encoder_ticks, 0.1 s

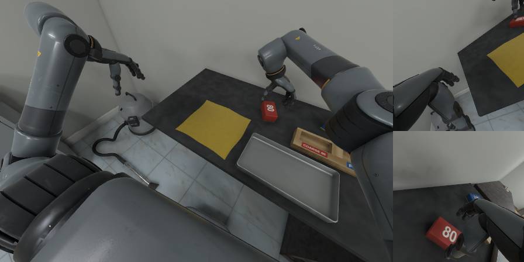R joints 94 15 -79 26 -119 99 -79, 708 -79 88, 0 1 -100, 26 -96 -1, 78, tips 17 0 124, 28 93 125, 6 94 125, -17 94 121. L joints -12 59 46 133 73 -98 17, 406 455 196, 0 0 -100, -100 0 0, 96, tips 17 13 122, 29 -106 123, 6 -107 125, -18 -107 121. Torso joints 533. Base. Camera 117 33 480, 55 27 -79, 44 -90 0
3123,2219,1150,2347,699,3170,1151,78,17,0,124,28,93,125,6,94,125,-17,94,121,1917,2725,2570,3560,2883,930,2238,96,17,13,122,29,-106,123,6,-107,125,-18,-107,121,533,0,0,2048

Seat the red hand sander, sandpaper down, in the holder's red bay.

3123,2218,1150,2345,698,3169,1150,78,17,-1,124,28,93,125,6,94,125,-17,94,121,1917,2725,2570,3560,2883,930,2238,96,17,13,122,29,-106,123,6,-107,125,-18,-107,121,533,0,0,2048
